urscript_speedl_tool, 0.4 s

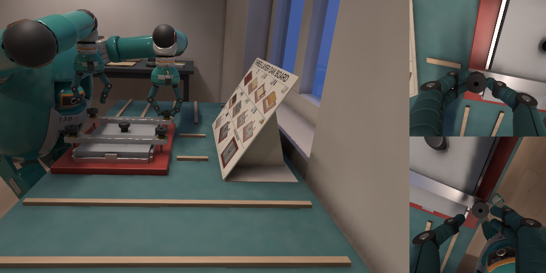R -357 234 892, 0 100 0, -88 0 -48, 42, tips 0 -30 146, 12 29 147, -12 28 146. L -118 265 896, 1 100 -1, -98 0 -19, 25, tips 0 21 145, 12 -21 146, -12 -22 146. Base. Camera 1178, 1 36 93, 100 -4 0

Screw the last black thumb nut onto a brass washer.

speedl(in_tool([0.000, 0.000, 0.000, 0.00, 0.00, 0.00]), a=5) # right
rq_move(171) # right
set_thumb([0.000, 0.000, 0.000]) # right
set_index([0.000, 0.000, 0.000]) # right
set_middle([0.000, 0.000, 0.000]) # right
speedl(in_tool([-0.005, -0.003, 0.001, 0.00, 0.00, 2.15]), a=5) # left
rq_move(234) # left
set_thumb([0.000, 0.000, 0.000]) # left
set_index([0.000, 0.000, 0.000]) # left
set_middle([0.000, 0.000, 0.000]) # left
set_base([0.000, 0.000, 0.000])
